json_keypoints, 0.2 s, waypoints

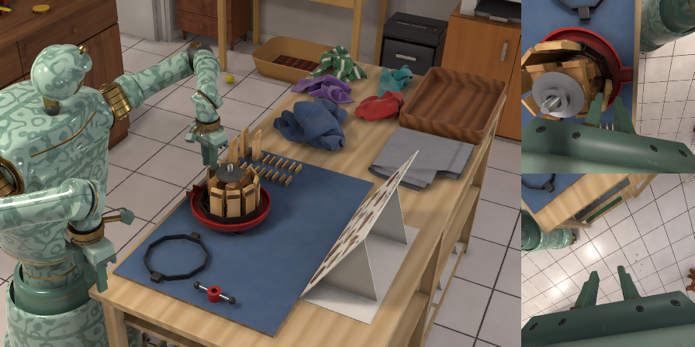R 536 -370 293, 0 1 -100, 95 -30 0, 34. L 412 285 155, 0 1 -100, -95 30 0, 20. Base. Camera 1311 -1154 1297, -37 73 -57, 89 46 1
{"right": {"points": [535.7, -371.5, 413.4, 510.3, -362.4, 293.4, 561.8, -378.5, 293.4]}, "left": {"points": [411.4, 283.1, 275.5, 393.0, 290.6, 155.5, 431.1, 278.6, 155.5]}, "base": [0.0, 0.0, 0.000]}

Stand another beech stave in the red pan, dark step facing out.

{"right": {"points": [535.7, -372.0, 413.2, 510.1, -362.9, 293.2, 561.6, -379.1, 293.2]}, "left": {"points": [406.8, 300.0, 307.5, 387.4, 305.2, 187.5, 427.0, 299.4, 187.5]}, "base": [-0.1, -0.4, 0.000]}
